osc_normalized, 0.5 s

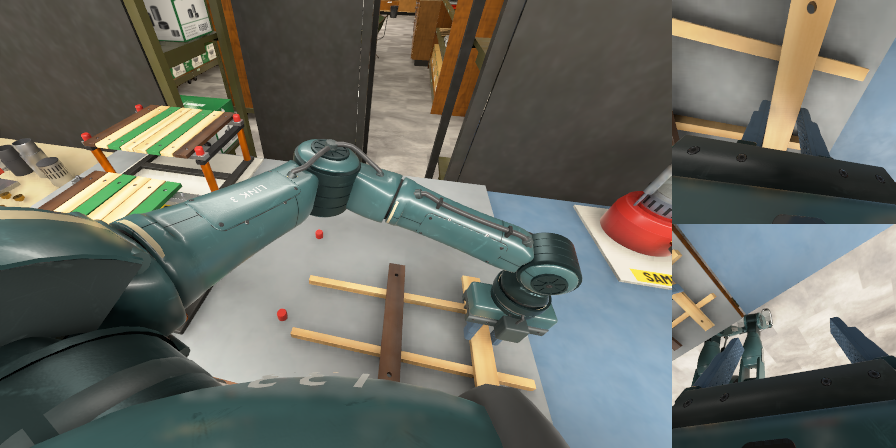R 329 -378 260, 0 0 -100, 0 -100 0, 110. L 408 -85 34, 0 0 -100, 29 -96 0, 34. Base. Head 30 45. Camera 100 40 515, 62 35 -70, 49 -87 0

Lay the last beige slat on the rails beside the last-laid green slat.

[0.000, 0.000, 0.000, 0.000, 0.000, 0.000, -1.00, -0.012, 0.051, 0.165, 0.000, 0.000, 0.000, 1.00, 0.000, 0.000, 0.000, 0.000, 0.000]
